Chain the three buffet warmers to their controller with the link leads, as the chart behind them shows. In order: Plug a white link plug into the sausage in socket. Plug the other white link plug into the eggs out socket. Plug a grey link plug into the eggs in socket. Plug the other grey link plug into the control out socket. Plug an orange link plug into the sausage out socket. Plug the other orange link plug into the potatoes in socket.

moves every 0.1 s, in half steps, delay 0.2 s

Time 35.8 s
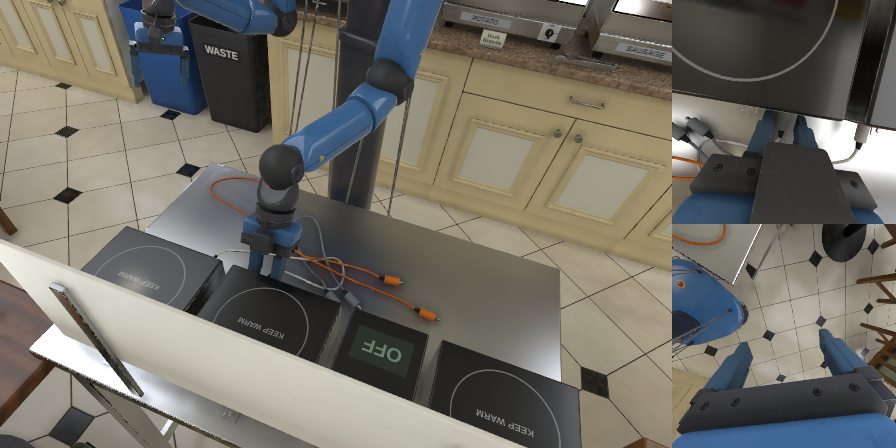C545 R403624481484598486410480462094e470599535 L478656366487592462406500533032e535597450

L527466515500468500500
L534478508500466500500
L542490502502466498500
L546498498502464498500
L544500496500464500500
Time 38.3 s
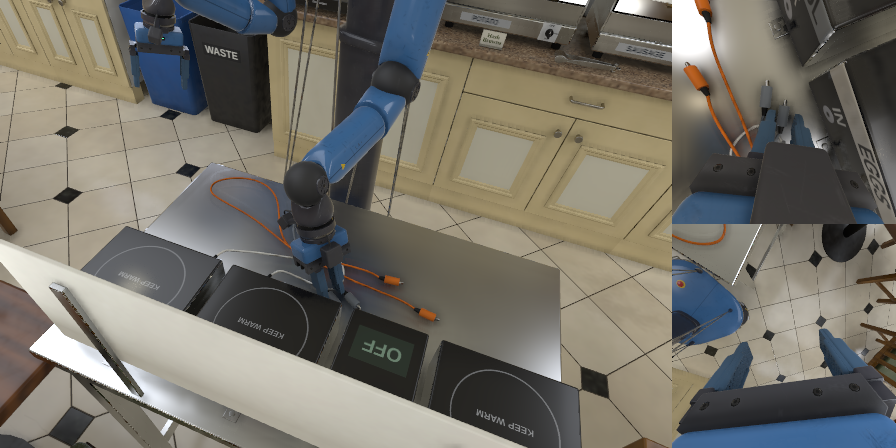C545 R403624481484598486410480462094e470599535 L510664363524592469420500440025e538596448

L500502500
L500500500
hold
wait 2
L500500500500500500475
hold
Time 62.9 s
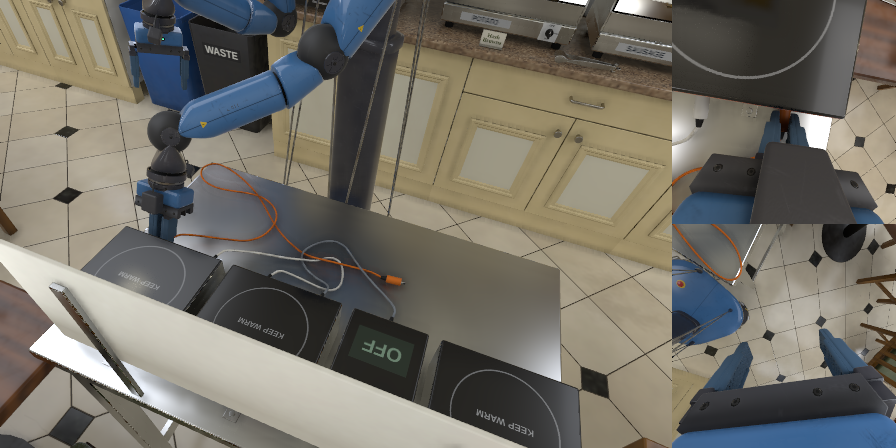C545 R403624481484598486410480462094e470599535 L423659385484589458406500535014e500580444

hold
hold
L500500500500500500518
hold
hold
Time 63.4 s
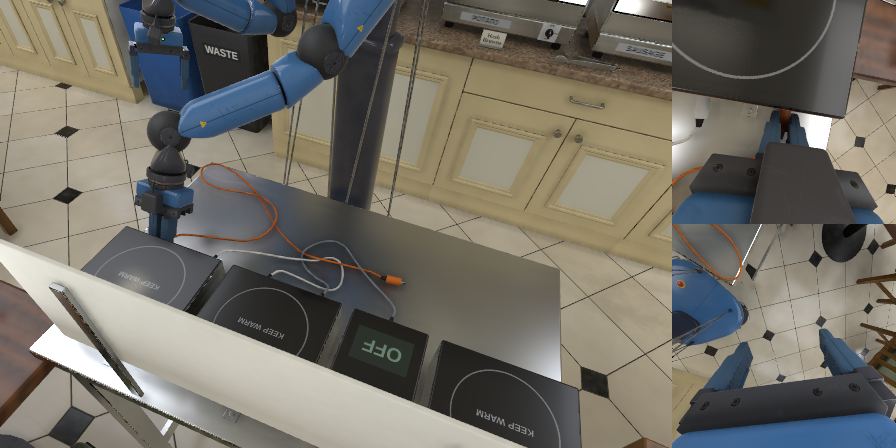C545 R403624481484598486410480462094e470599535 L423659385484589458406500535014e500580444

hold
L502498502
L507474512500496500500
L517446527500488500500
L543444524500478500500
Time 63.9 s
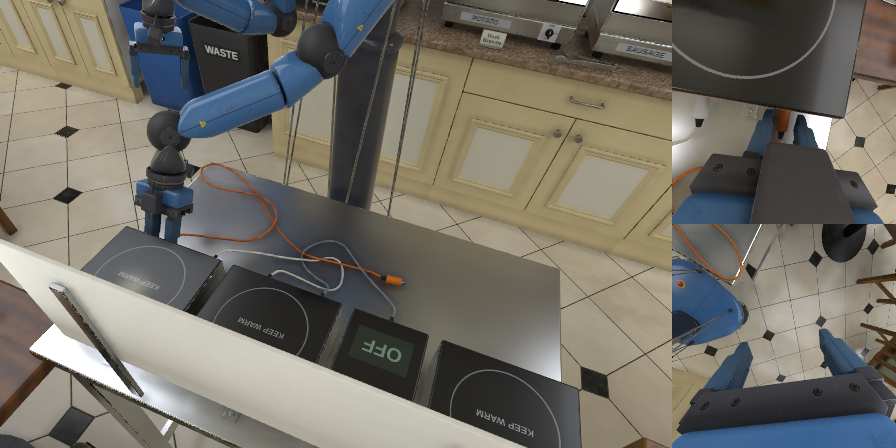C545 R403624481484598486410480462094e470599535 L423659385485589458406500535032e500580444

L570462511500468500500
L584482498500464500500
L591496488500464500500
L591502484500462500500
L591502486498462498500
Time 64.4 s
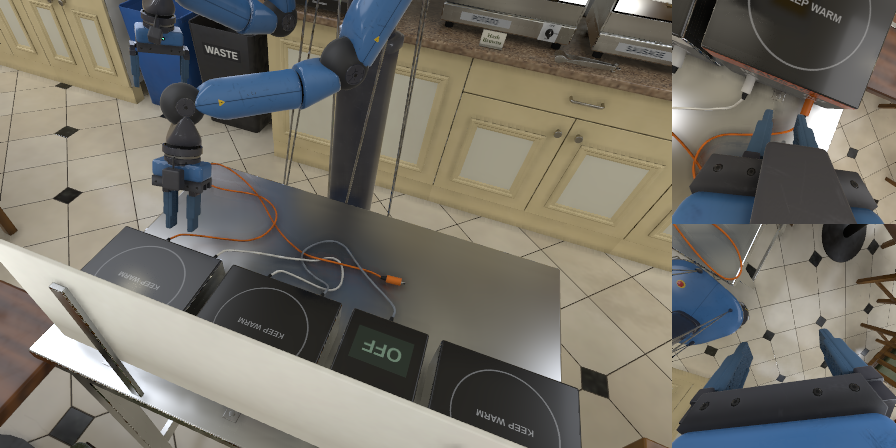C545 R403624481484598486410480462094e470599535 L440648389495590456400499510032e515591451

L591502488498464498500
L591502488500464500500
L591500488500462500500
L589502488500464498500
L589502488500464498500
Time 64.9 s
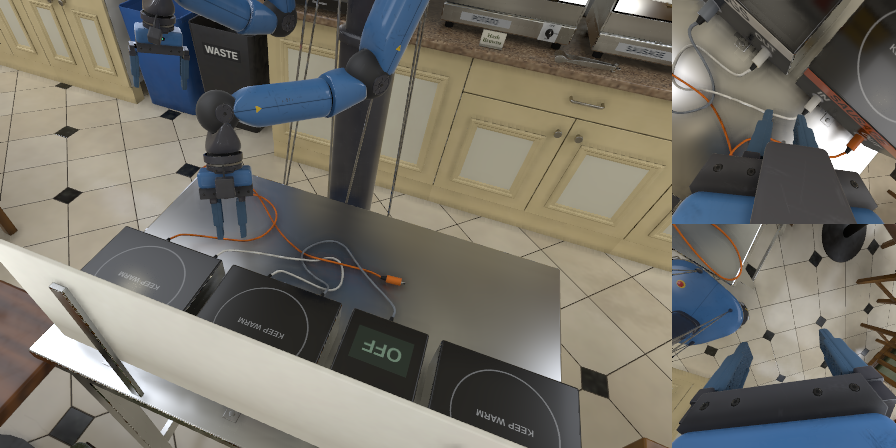C545 R403624481484598486410480462094e470599535 L462648385509589456402499478032e525595453

L589502488500464500500
L589502490500464500500
L588502492500464498500
L589500490500464498500
L589500490500464498500
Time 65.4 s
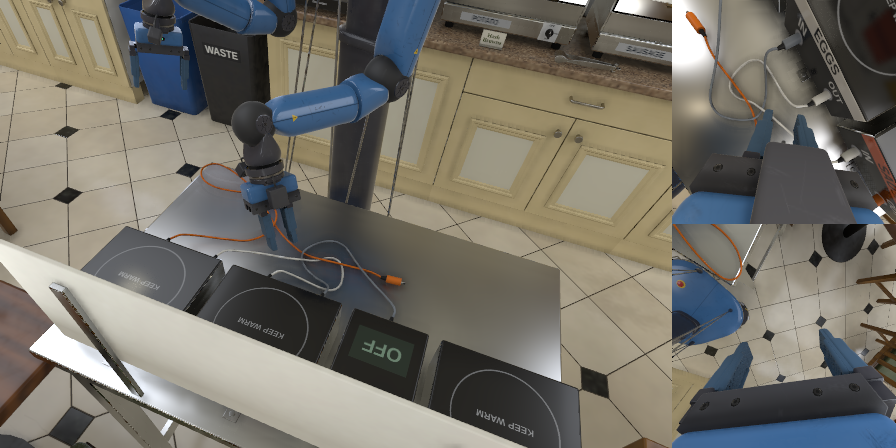C545 R403624481484598486410480462094e470599535 L490649382525590463418500443032e536598456

L589502490500464500500
L588502492500464500500
L586500492498464498500
L586502492498464498500
L584506492500466500500
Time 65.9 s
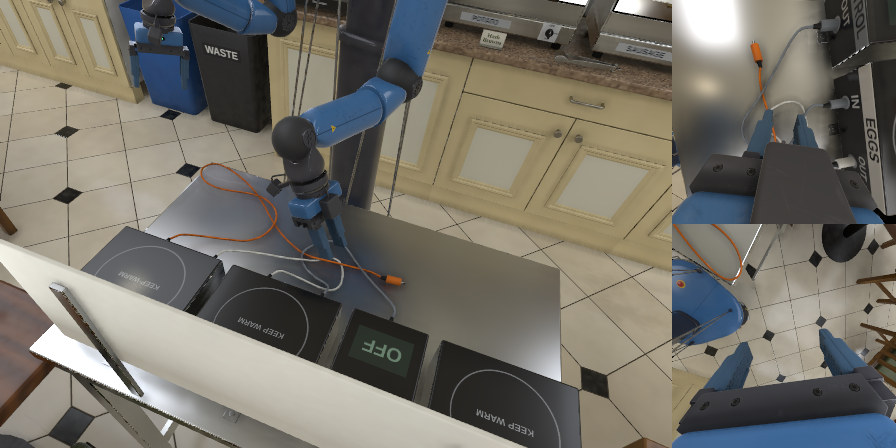C545 R403624481484598486410480462094e470599535 L512649379535590473440500420032e541599458

L578510492500468500500
L560522493500472498500
L538532494500478498500
L518524495500488500500
L506510498500496500500
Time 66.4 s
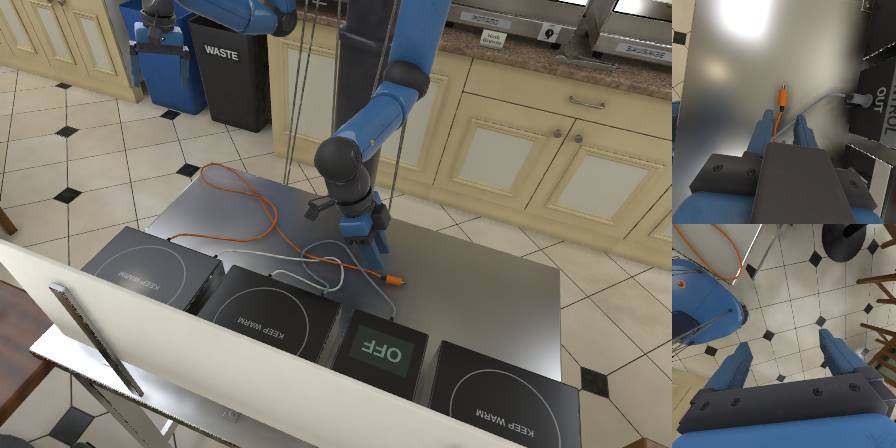C545 R403624481484598486410480462094e470599535 L534652377542589486468500405032e545599457

L502502500
hold
hold
hold
L510522496500498500500
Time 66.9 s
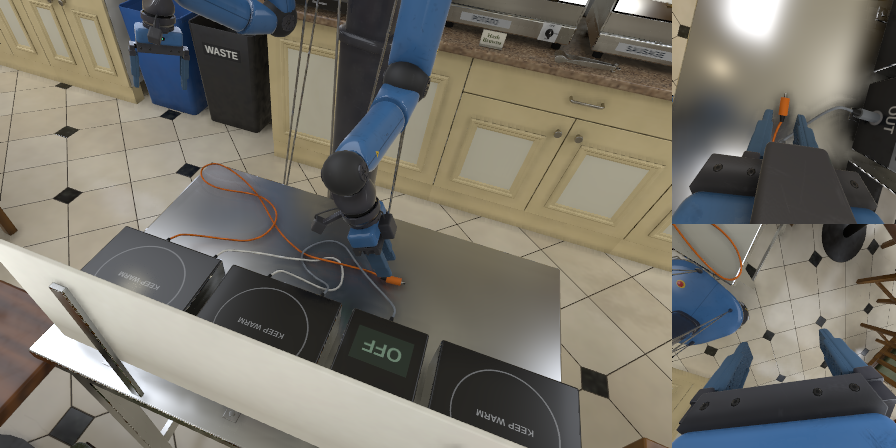C545 R403624481484598486410480462094e470599535 L537656377543589488473500404032e545599456

L520544495
L522542495500498500500
L516530497
L510516498
L504506500
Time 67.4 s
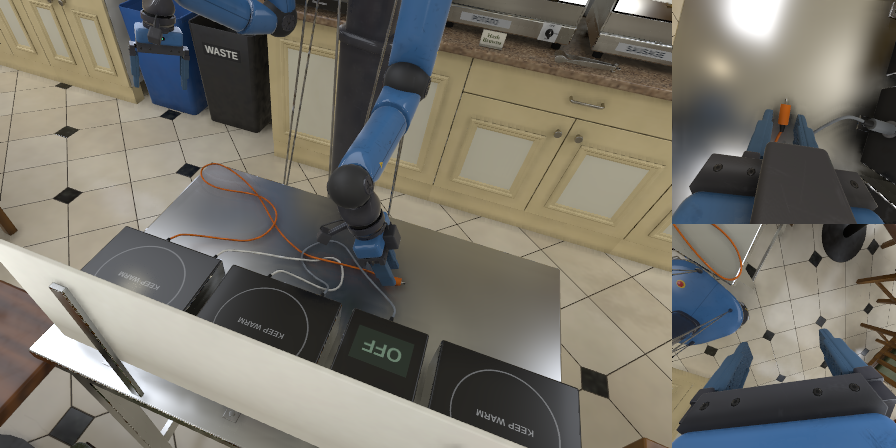C545 R403624481484598486410480462094e470599535 L540664375544589489475500403032e545599455

L502502500
hold
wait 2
L500500500500500500468
hold
hold
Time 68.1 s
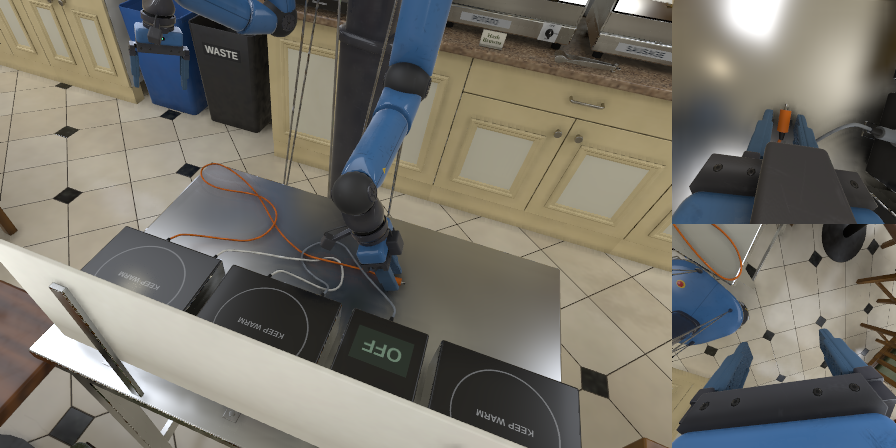C545 R403624481484598486410480462094e470599535 L541665375543589489475500403032e545599455

hold
hold
hold
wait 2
L502486498500504500500
L508462494500514500500
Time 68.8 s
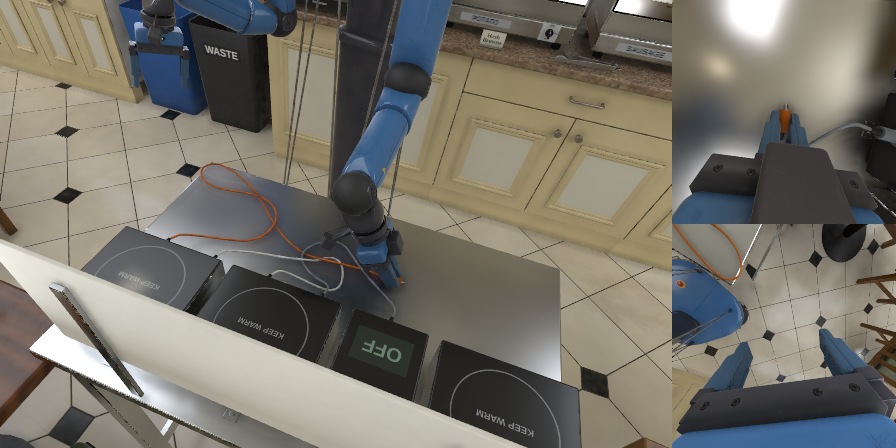C545 R403624481484598486410480462094e470599535 L541665375543589489475500403014e545599455

L521454487500522500500
L533462477500530498500
L541474472500534498500
L546484468500536500500
L548490466498536500500
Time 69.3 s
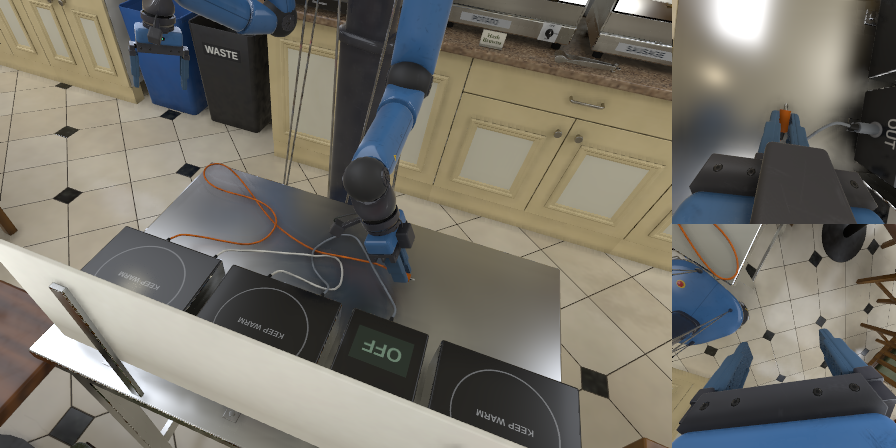C545 R403624481484598486410480462094e470599535 L547657371541589481456500410014e548599459

L547494468498534500500
L546496468500534500500
L546498468500536500500
L547500468498536498500
L545500470498536498500
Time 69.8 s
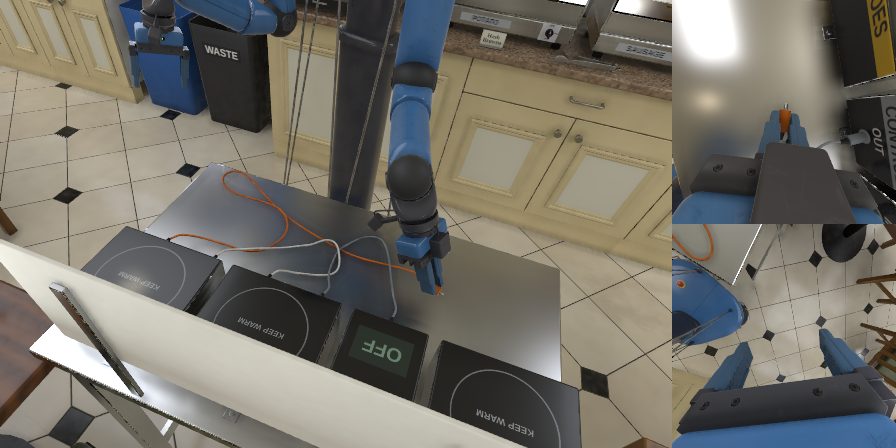C545 R403624481484598486410480462094e470599535 L560655362531590468429500430014e550599460

L545498470500536500500
L545498470500536500500
L545498470500536500500
L545498470500534500500
L545498470500534500500
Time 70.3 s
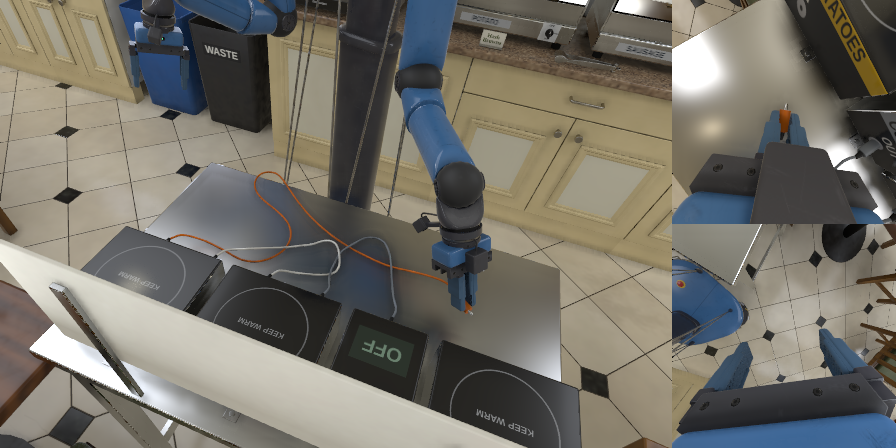C545 R403624481484598486410480462094e470599535 L573655354518589459409500459014e553599456

L545498470500536498500
L545500470500536498500
L545500470500536500500
L543500470500536500500
L543500470500536500500
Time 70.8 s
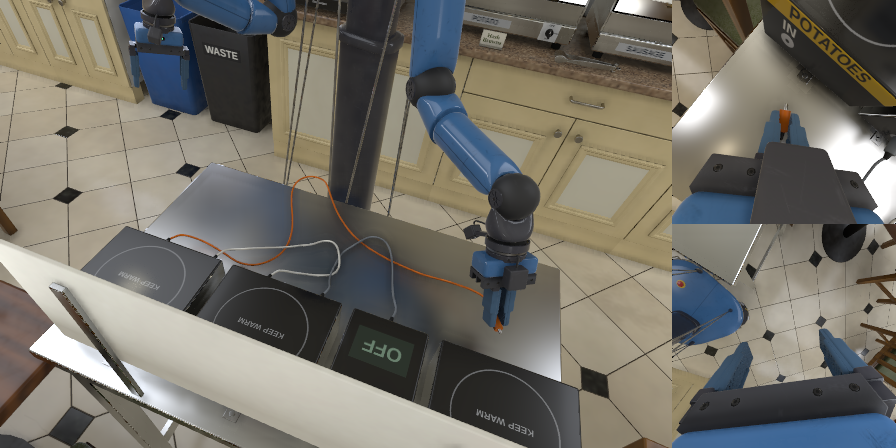C545 R403624481484598486410480462094e470599535 L585655345504589455400500492014e559596446

L540504466500536500500
L532508461500534498500
L516512463500530498500
L497516468500526500500
L489514477500518500500
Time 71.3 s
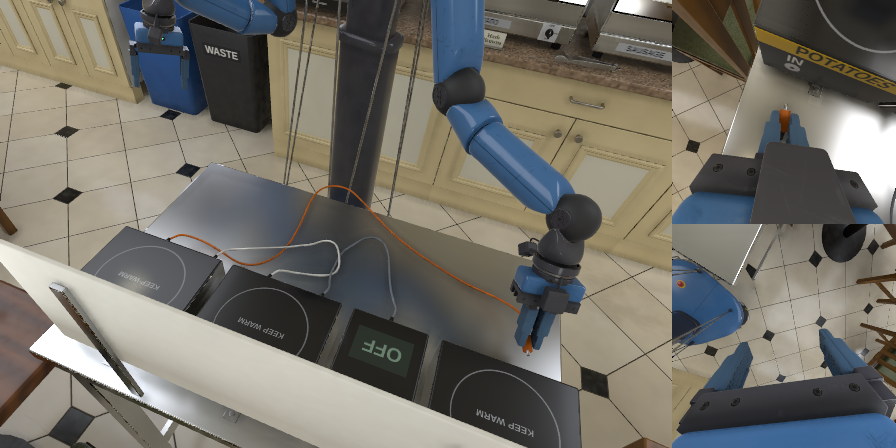C545 R403624481484598486410480462094e470599535 L595656336490589456403500522014e567591434

L490506490
hold
hold
L500500502
hold
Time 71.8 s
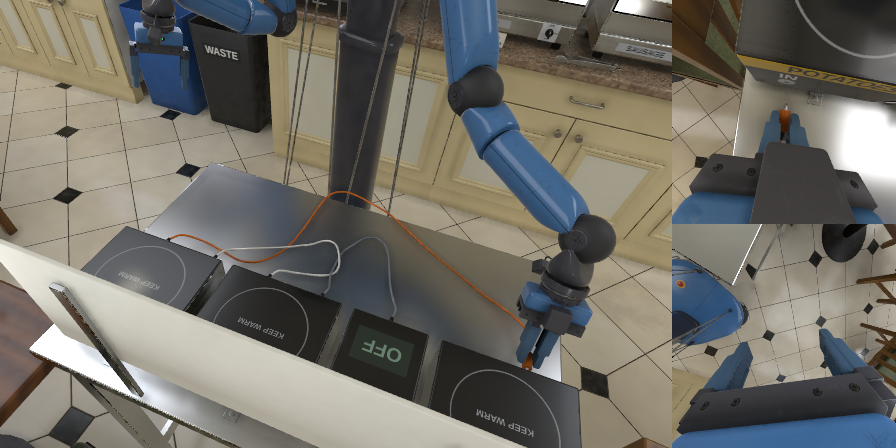C545 R403624481484598486410480462094e470599535 L594659331484589458406500535014e571586426

hold
L499500482
L498498466
L496498466
L491500474
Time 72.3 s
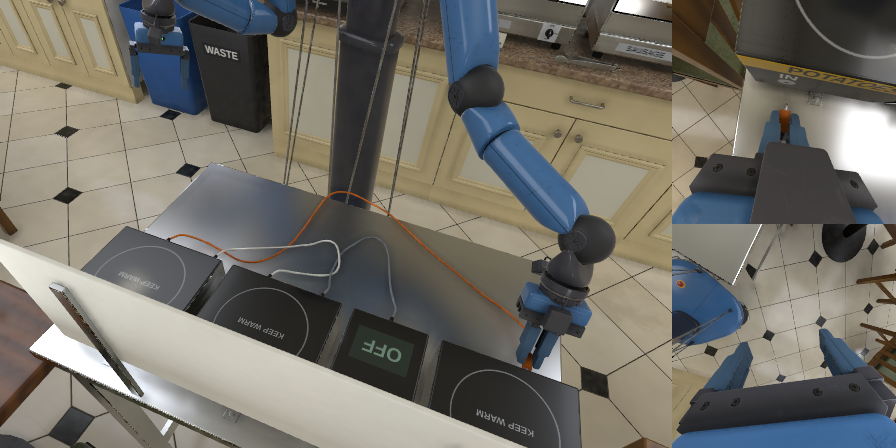C545 R403624481484598486410480462094e470599535 L594659328484589458406500535014e572584422

L489498475
L491498476
L491500476
L491500474
L491500474
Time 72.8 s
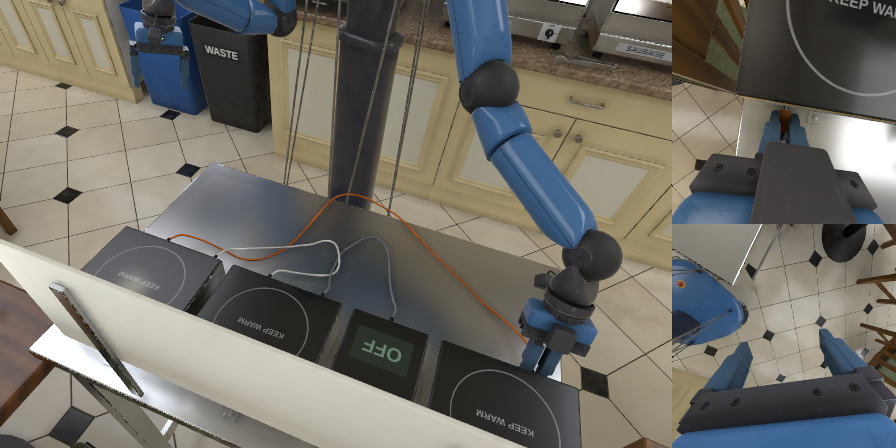C545 R403624482484598486410479462094e470599535 L592659322484590459406499535014e573578415

L495500482498500500500
L498500494
L504500504
L502500506
hold
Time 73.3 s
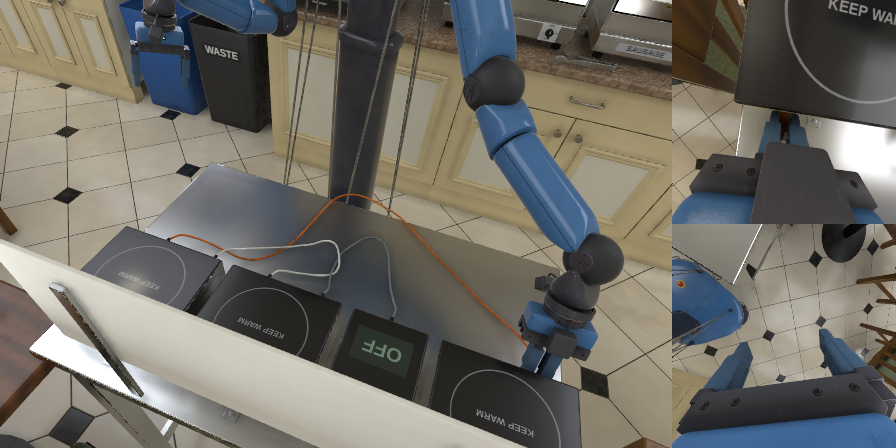C545 R404624481484598486410479462094e470599535 L592659321484590459406500535014e572579416

hold
hold
L500498502500500500500
hold
hold
